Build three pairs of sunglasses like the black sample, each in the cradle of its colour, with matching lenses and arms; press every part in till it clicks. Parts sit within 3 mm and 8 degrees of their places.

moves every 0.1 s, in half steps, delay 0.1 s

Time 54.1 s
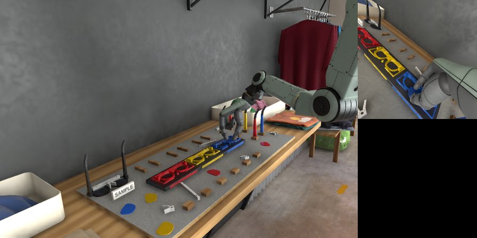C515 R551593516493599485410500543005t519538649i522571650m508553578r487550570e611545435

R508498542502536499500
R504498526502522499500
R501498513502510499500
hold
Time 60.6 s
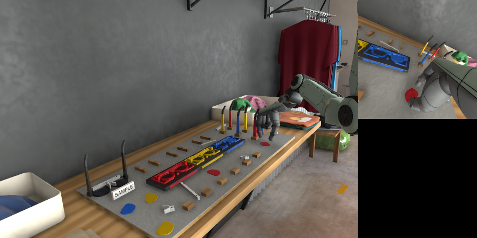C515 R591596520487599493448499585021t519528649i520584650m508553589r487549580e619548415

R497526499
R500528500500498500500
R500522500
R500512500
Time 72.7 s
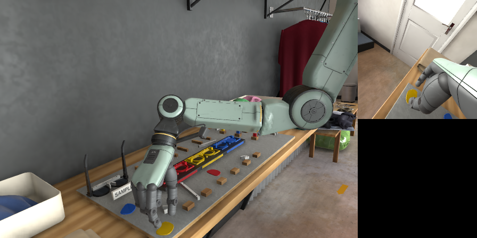C515 R488596387512599491443499418020t519529649i520583650m508552590r487548580e580540413

R499528503
R501524502
hold
R502504499
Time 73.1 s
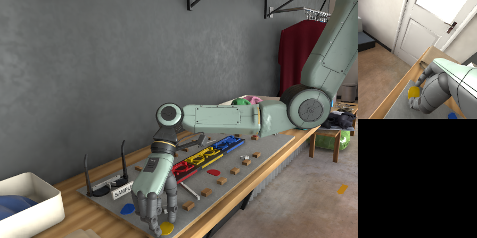C515 R488601387512599491444499417020t519528649i520583650m508552590r487548580e579540413

hold
Rt500504500i500496500
Rt500505500i500495500
R500502500t500506500i500495500
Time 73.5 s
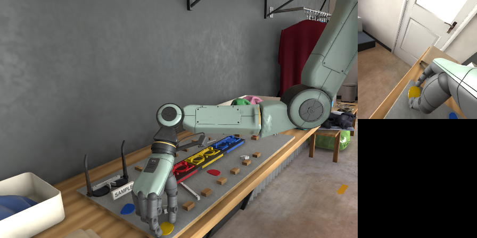C515 R488602387512599491444499417019t519529649i520581650m508552590r487548580e579540413

Ri501494500
Rt500505500i501494500
Rt500505500i500499500
Rt500504499i500495499m500500499r500500499
Rt501507498i501492498m500500496r500500496
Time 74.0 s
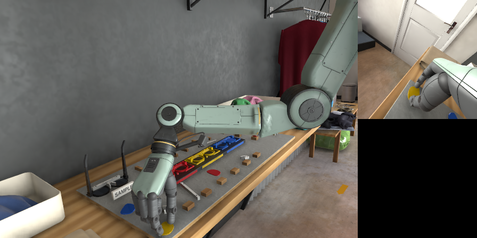C515 R488601387512599491444499417014t519533649i521578651m508552590r487548580e579540413

R500500500
R500490500m500500496r500500496
R500480500m500500496r500500497
R500470500m500500496r500500497
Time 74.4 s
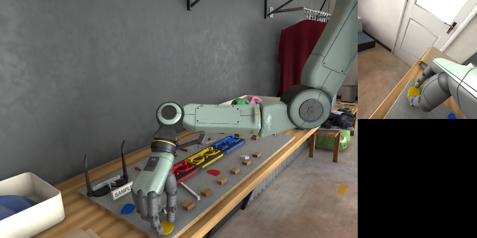C515 R488600387512599491444499417014t519532649i521578651m508553585r487548575e579540413

R502474499m500500496r500500497
R500486500m500500496r500501497
hold
Rm500501498r500501498
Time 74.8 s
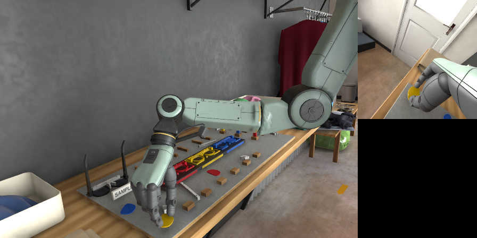C515 R488596387512599491444499417014t520532649i521578651m508553580r487549572e579540413

hold
R504500509r500501498
R509500522
R517498547500504500500
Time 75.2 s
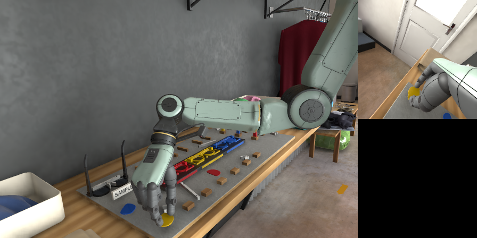C515 R488596389512599491444499417015t520532649i521578651m508554578r487550569e579540413

R526498576500508500500
R535496596500508500500
R540496609500508500500
R540496615502510499500
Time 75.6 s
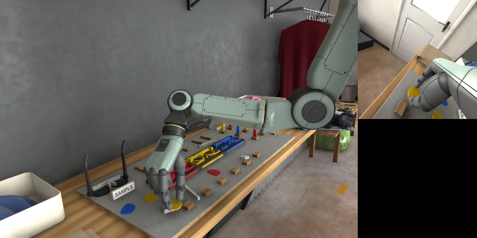C515 R493595403511599490441499420015t520532649i521578651m508554578r487551569e585542418

R543498616501510497500
R541496617501510497500
R541496617502510499500
R541496617502508499500
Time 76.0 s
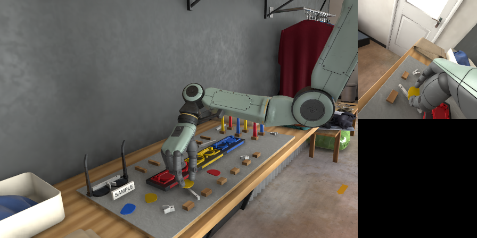C515 R503594432510599489434498425015t520532649i521578651m508554578r487551569e590543424

R541496617502508499500
R541496617501510497500
R541498617501510497500
R539496618502510499500
